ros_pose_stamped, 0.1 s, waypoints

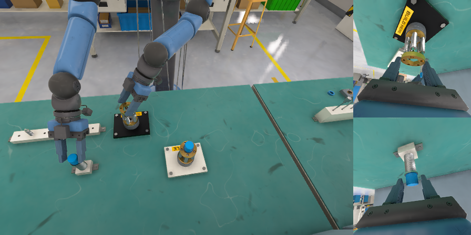R 772 -185 107, 68 7 -73, -10 100 0, 46. L 569 -64 132, 37 -48 -80, 80 60 1, 58. Camera 939 123 629, -57 1 -82, -8 99 7
right_pose: {position: {x: 0.7724, y: -0.1850, z: 0.1069}, orientation: {x: -0.045, y: 0.930, z: 0.018, w: 0.366}}
right_gripper: {position: 0.0461}
left_pose: {position: {x: 0.5685, y: -0.0643, z: 0.1316}, orientation: {x: 0.428, y: 0.846, z: -0.139, w: 0.286}}
left_gripper: {position: 0.0581}

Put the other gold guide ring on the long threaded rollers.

right_pose: {position: {x: 0.7717, y: -0.1849, z: 0.1073}, orientation: {x: -0.045, y: 0.930, z: 0.018, w: 0.366}}
left_pose: {position: {x: 0.5689, y: -0.0644, z: 0.1226}, orientation: {x: 0.428, y: 0.846, z: -0.139, w: 0.286}}
left_gripper: {position: 0.0530}
